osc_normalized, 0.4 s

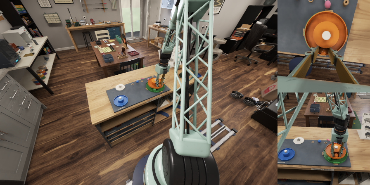R 668 -412 102, 0 0 -100, 0 -100 0, 46. Camera 52 172 773, 63 -33 -70, -46 -89 0

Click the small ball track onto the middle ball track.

[0.014, 0.202, 0.266, 0.000, 0.000, 0.000, 0.04]
